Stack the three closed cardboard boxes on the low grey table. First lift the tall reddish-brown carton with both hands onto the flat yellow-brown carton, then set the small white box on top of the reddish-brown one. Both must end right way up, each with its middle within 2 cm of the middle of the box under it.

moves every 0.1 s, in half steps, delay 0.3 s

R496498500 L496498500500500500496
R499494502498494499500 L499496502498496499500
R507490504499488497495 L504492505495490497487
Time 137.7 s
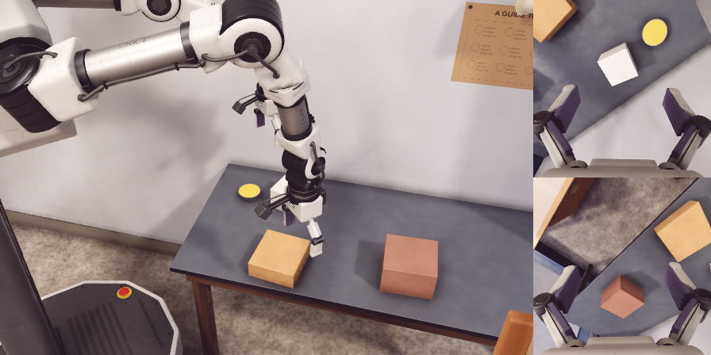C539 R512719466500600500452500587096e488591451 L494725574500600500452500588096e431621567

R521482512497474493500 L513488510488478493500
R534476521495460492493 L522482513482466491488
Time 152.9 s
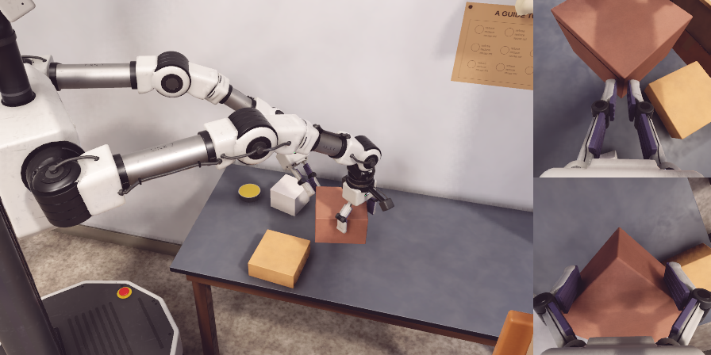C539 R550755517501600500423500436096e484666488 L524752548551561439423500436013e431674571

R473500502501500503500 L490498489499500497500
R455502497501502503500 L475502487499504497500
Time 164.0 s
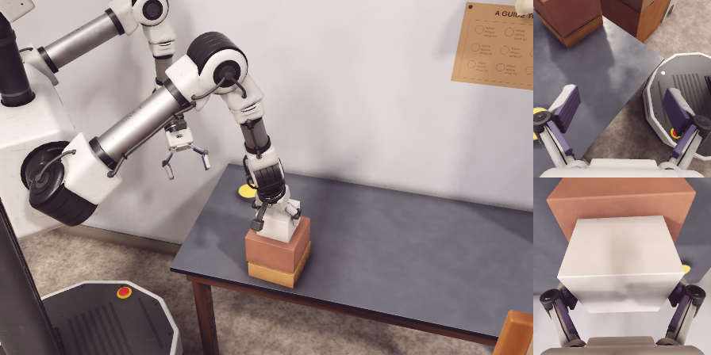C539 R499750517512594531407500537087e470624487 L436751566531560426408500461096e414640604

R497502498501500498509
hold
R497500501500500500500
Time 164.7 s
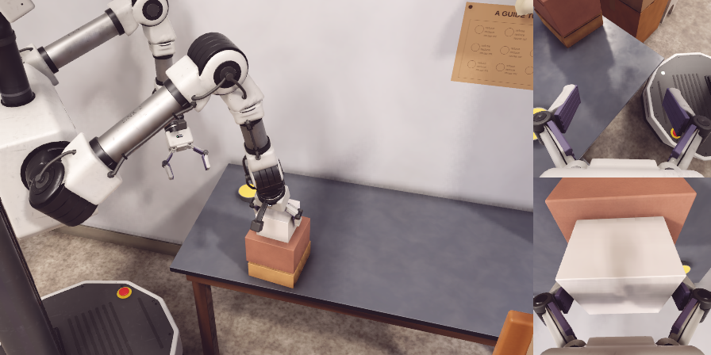C539 R499750517513594532407500537096e470624487 L436752566531560426408500461096e414640604

R496468495
R494456494
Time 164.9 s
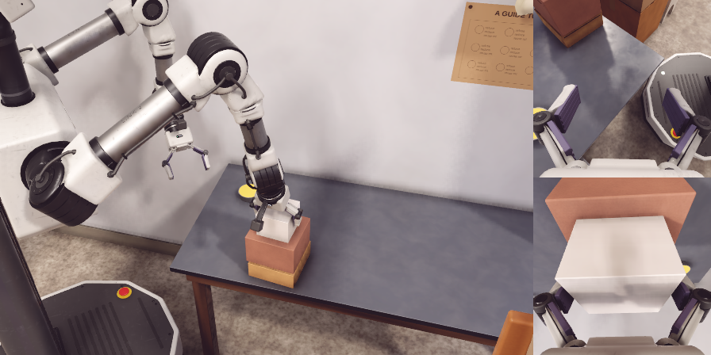C539 R499750517513594532407500538096e470624487 L436752566531560426408500461096e414640604

R493444491
R492442490
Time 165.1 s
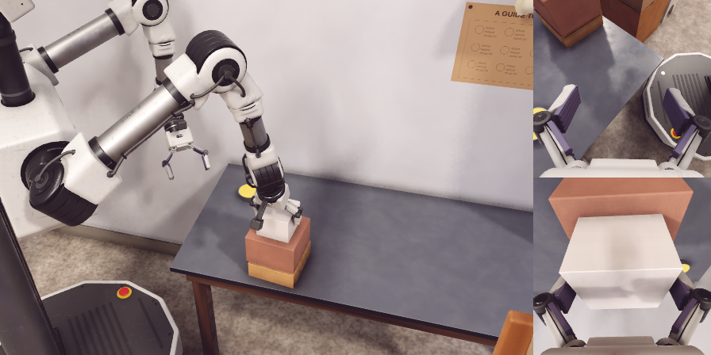C539 R499749517513594532407500538096e470623486 L436752566531560426408500461096e414640604

R493436489
R492432486
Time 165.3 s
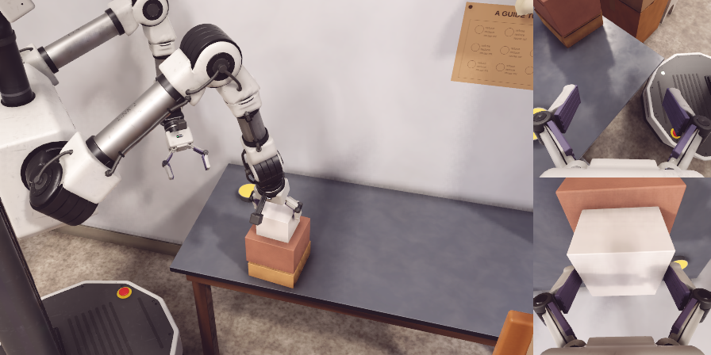C539 R499743516513594532407500537096e468619484 L436752566531560426408500461096e414640604

R491428483
R489430484
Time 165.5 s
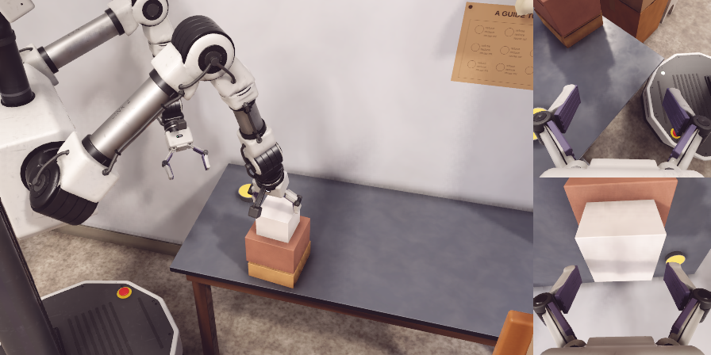C539 R498736515513594532407500538096e465614482 L436751565531560426408500461096e414640604

R491446488
R493466491
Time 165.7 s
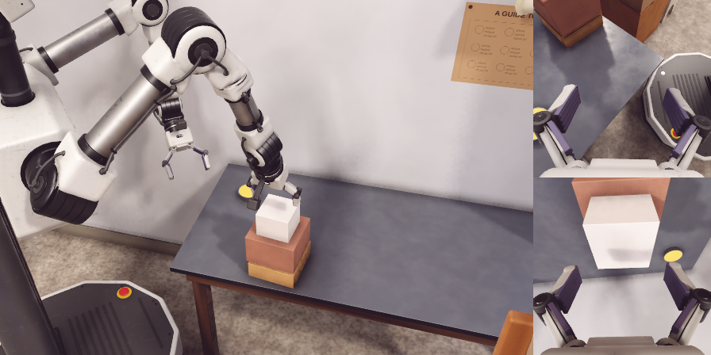C539 R498729513513594532407500538096e462608478 L436752566531560426408500461096e414640604

R496484495 L500500500
hold
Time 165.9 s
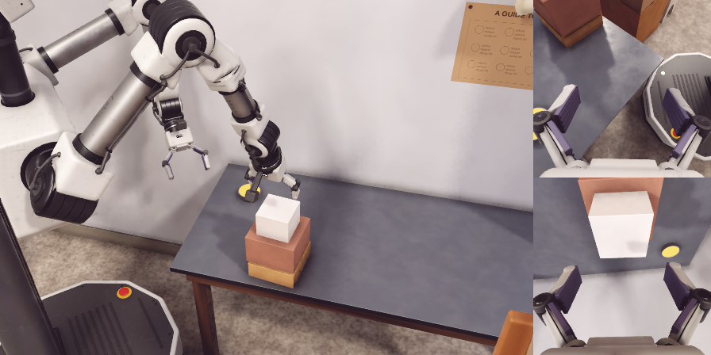C539 R497723512513594532407500538096e458603474 L436751565531560426408500461096e414640604

hold
hold
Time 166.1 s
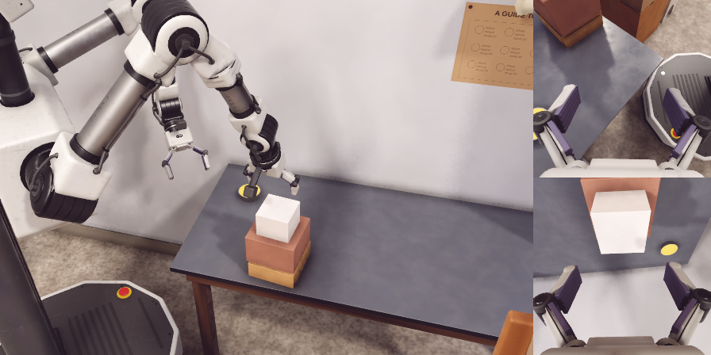C539 R497719511513594532407500538096e456600472 L436751565531560426408500461096e414640604

hold
R497500501
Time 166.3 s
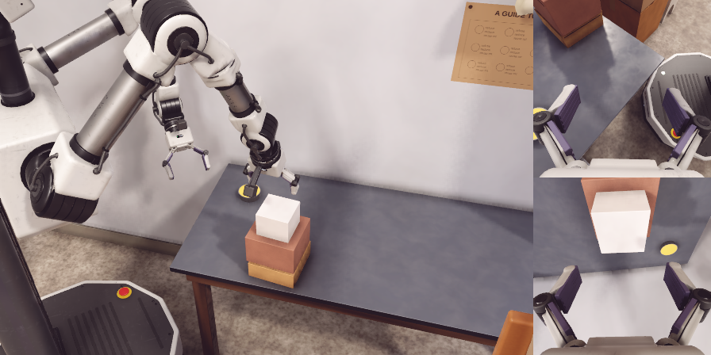C539 R497719511513594532407500538096e455600471 L436752566531560426408500461096e414640604

R498500503
hold
R496498502
hold
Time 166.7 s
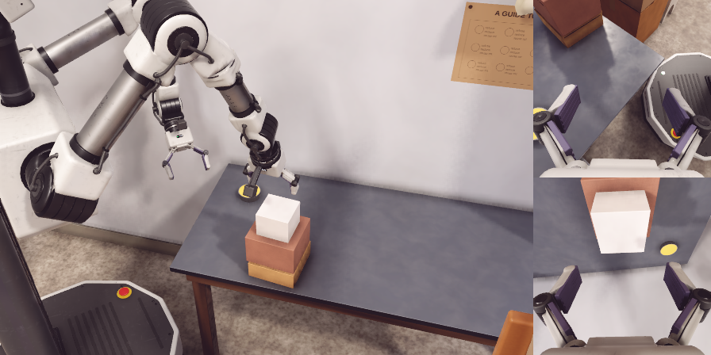C539 R497719511513594532407500538096e455600471 L436752566531560426408500461096e414640604

hold
hold
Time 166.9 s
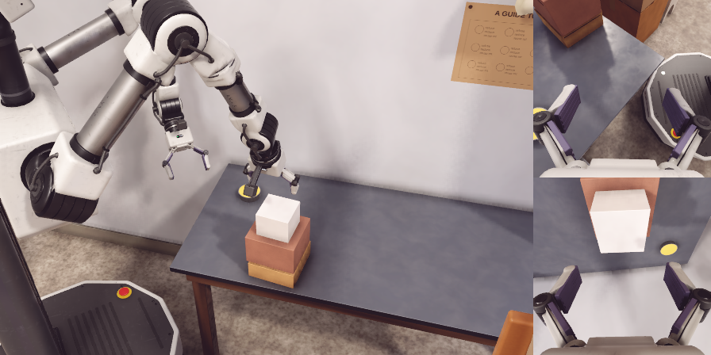C539 R497719512513594532407500538096e455600472 L436752566531560426408500461096e414640604

hold
hold
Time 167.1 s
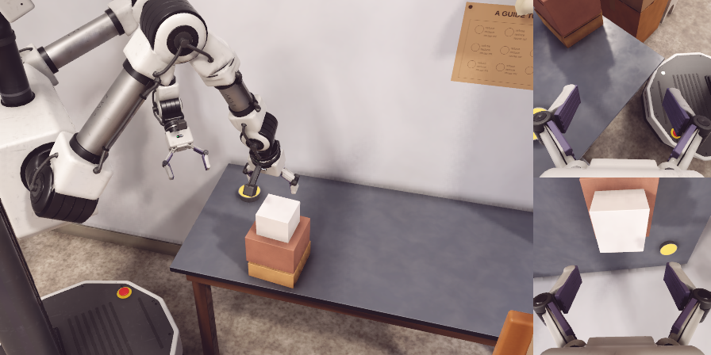C539 R497719512513594531407500537096e455600472 L436752566531560426408500461096e414640604

hold
hold
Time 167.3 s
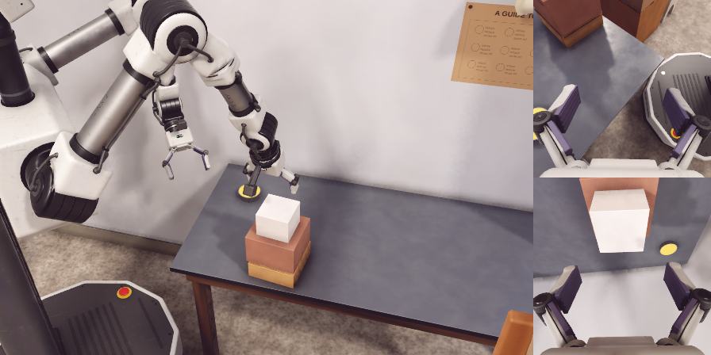C539 R496719512513594532407500537096e455600472 L436752566531560426408500461096e414640604

hold
hold
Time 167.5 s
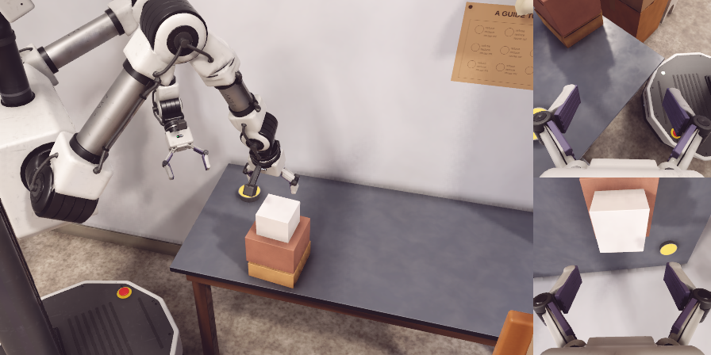C539 R497719512513594532407500537096e455600472 L436752566531560426408500461096e414640604

hold
hold
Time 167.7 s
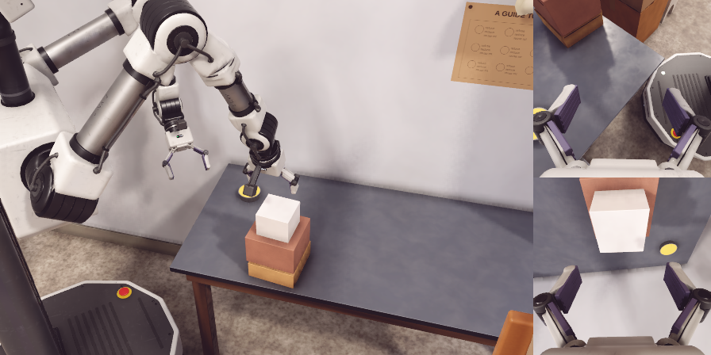C539 R496719512513594532407500538096e455600472 L436752566531560426408500461096e414640604

done
